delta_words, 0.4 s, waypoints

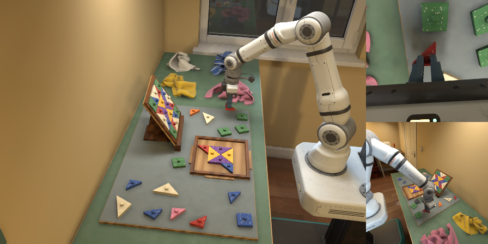R 233 850 1341, 0 100 1, -5 1 -100, 12. Base. Camera 925, 1 58 81, 100 -2 0

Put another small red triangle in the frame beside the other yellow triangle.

R left 1 up 15 near 162 tipaway 0 close 4
